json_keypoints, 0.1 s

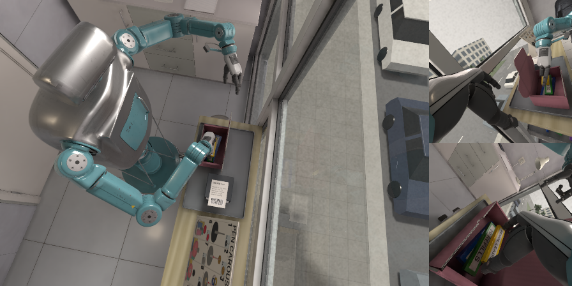R 467 0 83, 28 -1 -96, 4 100 0, 62, tips 16 -4 125, 15 100 125, 6 45 63. L 504 248 229, 5 -36 -93, -66 68 -30, 53, tips 15 0 124, 15 -93 126, 6 -43 74. Base. Camera 513 -334 1082, -4 33 -94, 98 18 3
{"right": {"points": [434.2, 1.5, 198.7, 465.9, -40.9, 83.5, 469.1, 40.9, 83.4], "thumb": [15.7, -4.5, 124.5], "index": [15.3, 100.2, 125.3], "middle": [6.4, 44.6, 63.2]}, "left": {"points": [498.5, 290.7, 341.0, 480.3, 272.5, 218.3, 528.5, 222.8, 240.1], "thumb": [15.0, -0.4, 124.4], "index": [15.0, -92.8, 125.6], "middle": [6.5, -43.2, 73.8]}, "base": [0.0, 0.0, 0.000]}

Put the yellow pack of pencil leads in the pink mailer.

{"right": {"points": [434.3, 4.2, 184.2, 466.6, -30.5, 69.0, 469.2, 36.3, 69.0], "thumb": [15.5, 7.4, 125.9], "index": [15.4, 88.4, 128.4], "middle": [6.4, 44.7, 63.1]}, "left": {"points": [498.4, 290.7, 341.0, 480.2, 272.4, 218.3, 528.5, 222.6, 240.1], "thumb": [15.1, -0.2, 124.2], "index": [15.1, -93.0, 125.5], "middle": [6.5, -43.5, 73.6]}, "base": [-0.1, -0.2, 0.000]}
